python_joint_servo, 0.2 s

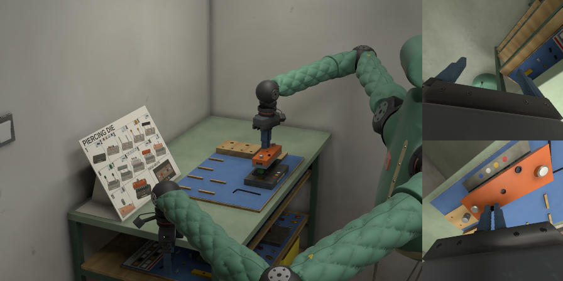R joints 28 99 -28 134 95 -84 82, 484 -497 130, 0 0 -100, 68 74 0, 8. L joints 71 33 -75 95 74 -96 59, 814 91 -3, 0 0 -100, 0 -100 0, 110. Torso joints 585. Base. Camera 682 1642 960, 0 -94 -35, -100 0 0
right.servo_j([0.485, 1.735, -0.497, 2.337, 1.659, -1.459, 1.429])
right.gripper.move(0.008)
left.servo_j([1.239, 0.568, -1.302, 1.656, 1.295, -1.673, 1.035])
left.gripper.move(0.110)
torso.move(0.585)
base.move(0.000, 0.000, 0.000)

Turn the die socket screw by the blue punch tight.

right.servo_j([0.480, 1.733, -0.491, 2.336, 1.660, -1.463, 1.622])
right.gripper.move(0.000)
